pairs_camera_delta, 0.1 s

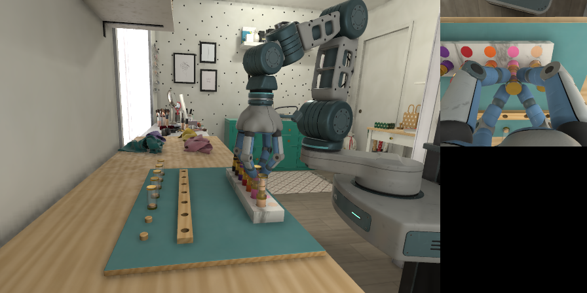R 92 58 580, -2 98 19, -59 14 -80, 19, tips 0 -19 156, 19 0 157, 0 18 157, -18 0 157. Base. Camera 282, 2 -98 -20

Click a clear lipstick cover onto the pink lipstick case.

position x=+0 y=+7 z=+1 rotation rx=+0.0 ry=+0.0 rz=-0.1 grip=-15 thumb thumb_x=+0 thumb_y=+5 thumb_z=-2 index index_x=-9 index_y=+0 index_z=-4 middle middle_x=+0 middle_y=-9 middle_z=-4 ring ring_x=+9 ring_y=+0 ring_z=-4 | base forward=+0 left=+0 turn_left=+0.0
